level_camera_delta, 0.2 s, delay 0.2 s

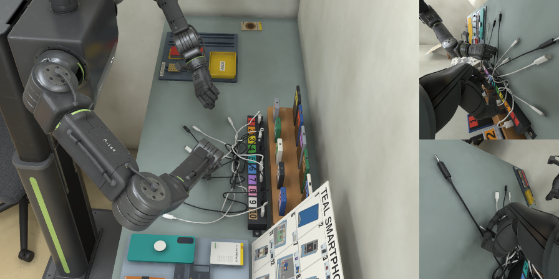R -4 1098 950, 24 97 2, -30 5 95, 0, tips 14 31 90, 16 47 92, 6 38 52, -9 35 47, -18 34 43. L 24 999 1150, 66 74 -13, 18 1 98, 11, tips 14 -23 90, 14 -56 91, 5 -36 62, -8 -34 56, -18 -33 50. Base. Camera 1109, 0 71 71, 100 0 0

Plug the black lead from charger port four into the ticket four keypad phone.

R452501527503530511500t502509495i501491495m500499501r500500500l501499501 L500500500500500500501t500500500i500500500m500499500r500500500l501500500 B500500500
